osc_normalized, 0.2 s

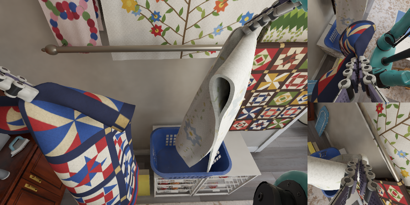R 463 -274 1170, 61 29 -74, 71 -61 35, 4. L 246 211 1145, 11 -56 -82, -83 -50 23, 2. Head -2 46. Camera 54 -3 1306, 70 -2 -72, -3 -100 0

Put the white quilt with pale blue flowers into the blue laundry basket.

[0.194, 0.010, 0.009, -0.042, -0.061, -0.027, 0.89, 0.000, 0.000, 0.000, 0.000, 0.000, 0.000, 1.00, 0.000, 0.000]
